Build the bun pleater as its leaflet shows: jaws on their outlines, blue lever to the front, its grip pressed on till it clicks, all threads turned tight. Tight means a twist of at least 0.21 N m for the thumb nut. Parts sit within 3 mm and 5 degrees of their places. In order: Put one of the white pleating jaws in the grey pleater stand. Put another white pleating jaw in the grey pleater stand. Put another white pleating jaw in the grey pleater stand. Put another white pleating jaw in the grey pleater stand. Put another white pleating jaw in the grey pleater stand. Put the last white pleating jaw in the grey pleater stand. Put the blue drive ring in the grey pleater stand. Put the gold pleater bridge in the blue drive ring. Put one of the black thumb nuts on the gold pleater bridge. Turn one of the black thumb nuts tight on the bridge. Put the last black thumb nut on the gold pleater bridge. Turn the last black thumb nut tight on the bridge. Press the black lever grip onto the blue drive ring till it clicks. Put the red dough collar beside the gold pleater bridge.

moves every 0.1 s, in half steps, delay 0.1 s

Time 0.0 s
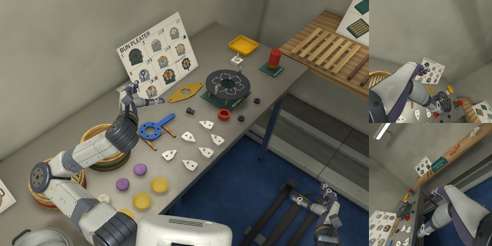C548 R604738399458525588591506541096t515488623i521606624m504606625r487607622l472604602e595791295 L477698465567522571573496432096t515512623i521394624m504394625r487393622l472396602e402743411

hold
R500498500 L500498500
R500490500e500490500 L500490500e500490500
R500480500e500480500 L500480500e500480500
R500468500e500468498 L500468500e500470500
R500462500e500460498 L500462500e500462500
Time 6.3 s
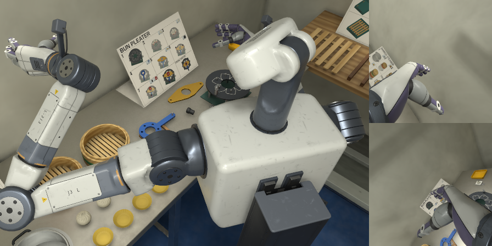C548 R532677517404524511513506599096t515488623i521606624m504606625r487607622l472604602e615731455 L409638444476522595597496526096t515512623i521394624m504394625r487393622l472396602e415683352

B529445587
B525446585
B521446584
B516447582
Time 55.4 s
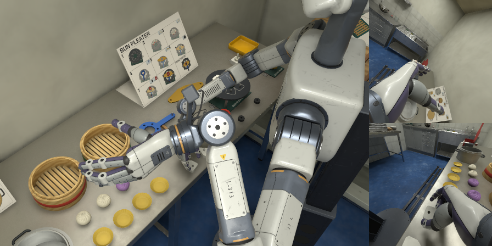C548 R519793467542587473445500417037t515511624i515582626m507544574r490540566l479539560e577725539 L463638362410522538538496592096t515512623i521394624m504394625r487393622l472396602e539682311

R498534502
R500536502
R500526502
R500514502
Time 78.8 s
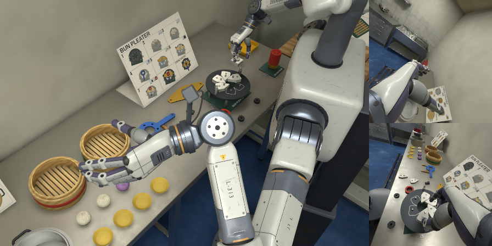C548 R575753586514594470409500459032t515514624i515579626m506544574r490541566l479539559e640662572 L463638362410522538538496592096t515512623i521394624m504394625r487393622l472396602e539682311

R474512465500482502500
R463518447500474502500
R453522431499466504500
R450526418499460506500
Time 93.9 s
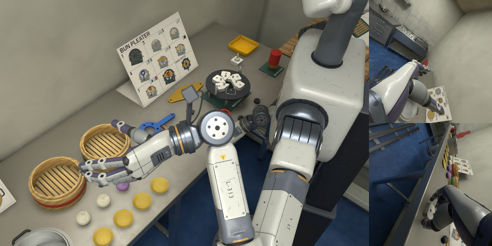C548 R551800498464584540426500433036t515512624i515581625m506544574r490540566l478539560e661731491 L462638362410522538538496592096t515512623i521394624m504394625r487393622l472396602e539682311

Rt500504500i500495500
Rt500504500i500495500
Ri500495500
Rt500499500i501500500
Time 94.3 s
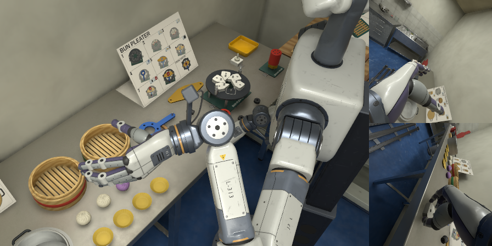C548 R551800498464584540426500433027t515517624i515575625m506544574r490540566l478539560e661731491 L462638362410522538538496592096t515512623i521394624m504394625r487393622l472396602e539682311

Rt501509499i501490499m500500499r500500499l500501499
Rt502520496i503480495m500500497r500500497l501500497
Rt502529492i503472491
Rm500500497r500500497l501501497
Rt502529492i503472491m500500497r500500497l501501497
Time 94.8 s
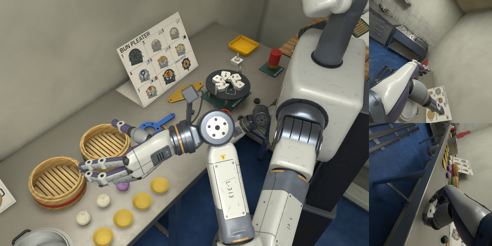C548 R551800498464584540426500433023t515519624i515572625m506544571r490540563l479539557e661731491 L462638362410522538538496592096t515512623i521394624m504394625r487393622l472396602e539682311

Rm500500497
Rm500500497r500500497l500500498
Rm500500497r500500497l500500498
hold
R500492500500502500500m500500497r500501497l500501498e504498503
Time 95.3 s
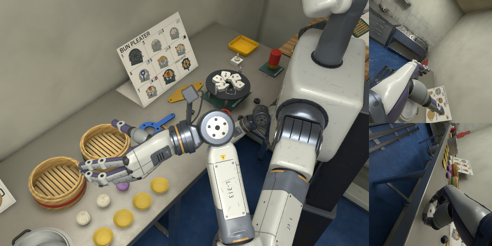C548 R551800498464584540426500433023t515519624i514572625m506544567r490540560l479540554e661731491 L462638362410522538538496592096t515512623i521394624m504394625r487393622l472396602e539682311

R500478500e507496507
R504464513500508500500e512492500
R508454536500520500500m500501498r499501499l500501499e516488489
R514450559500530500500e518486493
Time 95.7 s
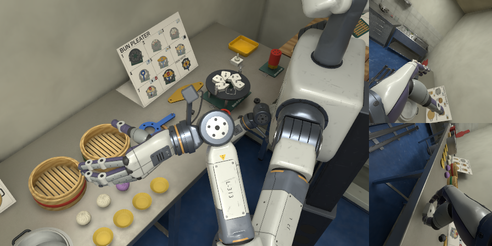C548 R551796499465584541424500435023t515519624i514572625m506544564r490541557l479541552e663730491 L462638362410522538538496592096t515512623i521394624m504394625r487393622l472396602e539682311

R517452576500536500500e515488497
R519456589500540500500r500502499e512490502
R518462595500540500500e505496495
R519464597502540500500e500500500
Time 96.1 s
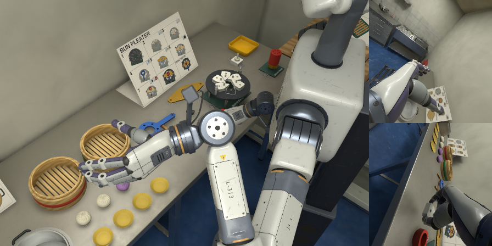C548 R555787513476584548411500455024t515519624i514572625m506545563r490542556l478542551e666728491 L462638362410522538538496592096t515512623i521394624m504394625r487393622l472396602e539682311

R520464595502540500500e494504499
R520464595502540500500e492506511
R518464595500540500500e484512509
R519466597500540500500
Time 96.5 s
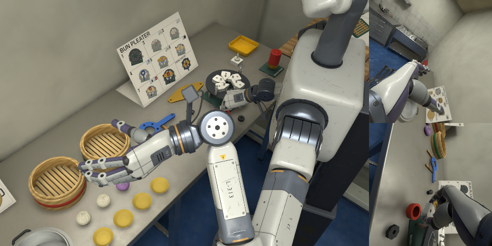C548 R559779534490584553402499482024t515519624i514572625m506545563r490543556l478542551e665728492 L462638362410522538538496592096t515512623i521394624m504394625r487393622l472396602e539682311

R519470599500540498500e473520514
R519486589500536498500e475518524
R513508573502532500500e473518514
R509520550502522500500e476518498
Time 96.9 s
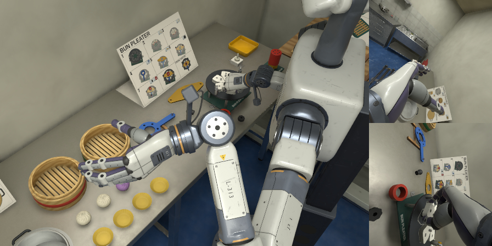C548 R563774553505585553400500510024t515519624i514572625m506545563r490543556l478542551e661731496 L462638362410522538538496592096t515512623i521394624m504394625r487393622l472396602e539682311

R504512521e485510493
Re494504497
R500500498
Rt501529492
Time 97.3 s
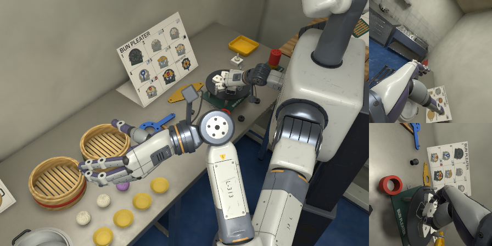C548 R565776560510584553402500519024t515519624i514572625m506545563r490543556l478542551e658733496 L462638362410522538538496592096t515512623i521394624m504394625r487393622l472396602e539682311

R500502500500502500500
hold
hold
hold
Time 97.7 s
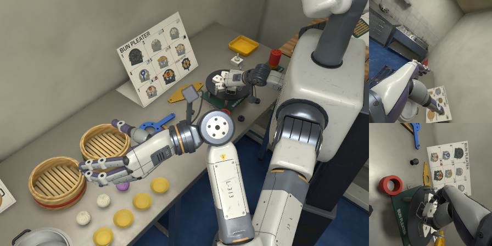C548 R565776560510584553402500520024t514519624i514572625m506545563r490543556l478542551e657734495 L462638362410522538538496592096t515512623i521394624m504394625r487393622l472396602e538682311

R500500498500498498500
hold
R498504498500498498500
R498508498
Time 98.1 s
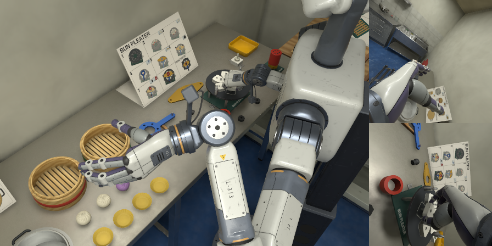C548 R565776560511584553402500519024t514519624i514572625m506545563r490543556l478542551e657734496 L462638362410522538538496592096t515512623i521394624m504394625r487393622l472396602e538682311

R500508500
R500508500
R500508500
R500508500
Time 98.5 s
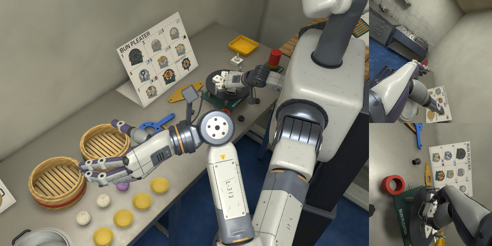C548 R565778559511584553402501519024t514519624i514572625m506545563r490543556l478542551e657734495 L462638362410522538538496592096t515512623i521394624m504394625r487393622l472396602e538682311

R500510500
R500512498
R500512498
R500512498
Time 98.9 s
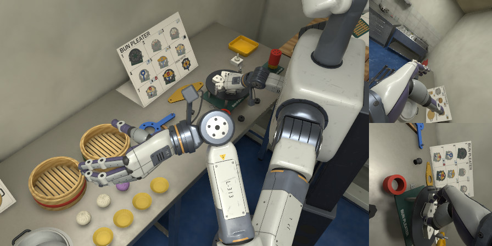C548 R565780559511584553402501519024t513520624i514572625m506545563r490543556l478542551e657734495 L462638362410522538538496592096t515512623i521394624m504394625r487393622l472396602e538682311

R500508500
hold
hold
Rt503522495i504479495
